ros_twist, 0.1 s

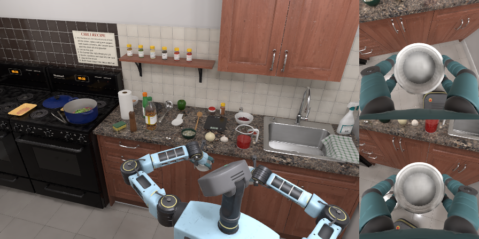R 563 35 203, 66 33 -68, 46 -89 2, 78, tips 18 -47 131, 19 48 131, -19 46 131, -19 -45 131. L 543 287 209, 62 0 -79, -1 -100 0, 75, tips 19 46 131, 19 -45 131, -19 -45 131, -19 45 131. Base. Camera -538 -129 1161, 76 40 -51, 46 -89 0

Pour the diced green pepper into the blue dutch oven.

right_twist: {linear: {x: -0.002, y: 0.006, z: 0.000}, angular: {x: 0.00, y: 0.00, z: 0.00}}
right_gripper: {position: 0.063}
right_thumb: {thumb_x: 0.000, thumb_y: 0.000, thumb_z: 0.000}
right_index: {index_x: 0.000, index_y: 0.000, index_z: 0.000}
right_middle: {middle_x: 0.000, middle_y: 0.000, middle_z: 0.000}
right_ring: {ring_x: 0.000, ring_y: 0.000, ring_z: 0.000}
left_twist: {linear: {x: -0.002, y: 0.007, z: -0.001}, angular: {x: 0.00, y: 0.00, z: 0.00}}
left_gripper: {position: 0.060}
left_thumb: {thumb_x: 0.000, thumb_y: 0.000, thumb_z: 0.000}
left_index: {index_x: 0.000, index_y: 0.000, index_z: 0.000}
left_middle: {middle_x: 0.000, middle_y: 0.000, middle_z: 0.000}
left_ring: {ring_x: 0.000, ring_y: 0.000, ring_z: 0.000}
cmd_vel: {linear: {x: 0.059, y: -0.003}, angular: {z: -0.04}}
